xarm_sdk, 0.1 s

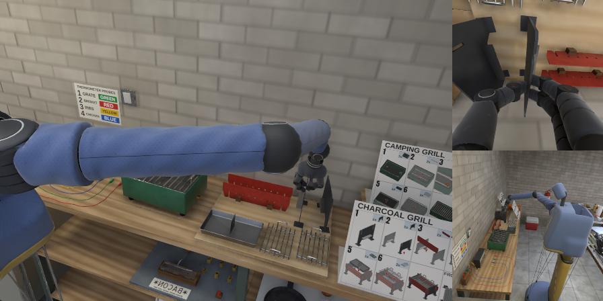R 917 -744 167, 41 11 -91, -15 99 5, 0, tips 0 -11 176, 15 9 177, -15 9 177. Base. Camera -263 -893 932, 80 36 -48, 44 -90 5
arm.set_servo_cartesian([917.2, -743.9, 166.7, 176.6, 24.9, -172.7])
arm.set_gripper_position(0)
arm.move_thumb(0.0, -10.8, 175.7)
arm.move_index(15.2, 8.7, 177.4)
arm.move_middle(-15.2, 8.8, 177.4)
base.move(0.0, 0.0, 0.0)

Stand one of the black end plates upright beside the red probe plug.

arm.set_servo_cartesian([917.2, -744.2, 173.1, 176.6, 25.0, -172.7])
arm.move_thumb(0.0, 9.5, 164.8)
arm.move_index(15.2, -7.1, 170.3)
arm.move_middle(-15.2, -7.1, 170.3)
base.move(0.0, 0.2, 0.0)
